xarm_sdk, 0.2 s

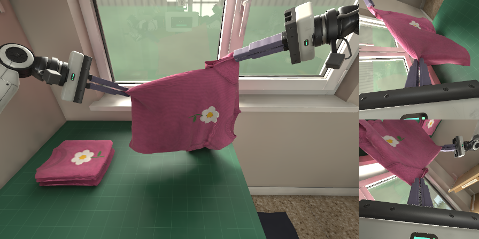R 652 -170 1198, 46 79 -41, -34 58 74, 3. L 657 175 1081, 42 -76 -50, -49 27 -83, 4. Base. Head 0 35. Camera 158 0 1321, 82 0 -57, 0 -100 0
right.set_servo_cartesian([652.1, -169.9, 1197.9, 119.2, 32.5, 166.2])
right.set_gripper_position(17)
left.set_servo_cartesian([656.8, 175.2, 1081.2, -121.2, -14.9, -142.1])
left.set_gripper_position(26)
base.move(0.0, 0.0, 0.0)
head.move(-0.1, 35.1)

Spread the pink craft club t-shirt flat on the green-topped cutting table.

right.set_servo_cartesian([646.3, -169.7, 1187.8, 119.1, 32.5, 166.2])
right.set_gripper_position(0)
left.set_servo_cartesian([654.4, 176.2, 1066.0, -121.2, -14.9, -142.2])
left.set_gripper_position(0)
base.move(-0.1, 0.0, 0.0)
head.move(-0.1, 35.0)
